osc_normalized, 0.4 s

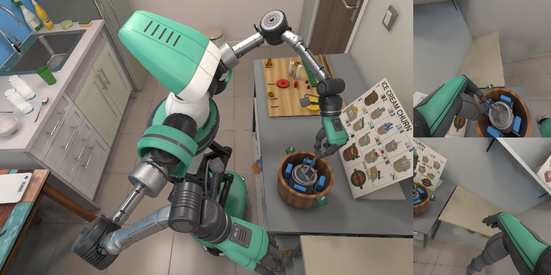R 348 -414 430, 0 0 -100, 100 -1 0, 96, tips 15 -12 123, 21 106 124, 4 106 125, -13 107 122, -28 104 102. L 501 -27 275, -20 -18 -96, -64 76 -1, 0, tips 16 -38 124, 16 -55 125, 7 -45 63, -11 -43 56, -22 -42 51. Base. Camera 368 -540 1004, -29 53 -80, 94 32 -13

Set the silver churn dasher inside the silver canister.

[0.000, 0.000, 0.000, 0.000, 0.000, 0.000, -1.00, 0.000, 0.000, 0.000, 0.000, 0.000, 0.000, 0.000, 0.000, 0.000, 0.000, 0.000, 0.000, 0.000, 0.000, 0.000, -0.007, -0.004, -0.058, 0.000, 0.000, 0.000, 1.00, 0.000, 0.000, 0.000, 0.000, 0.000, 0.000, 0.000, 0.000, 0.000, 0.000, 0.000, 0.000, 0.000, 0.000, 0.000, 0.000, 0.000, 0.000]
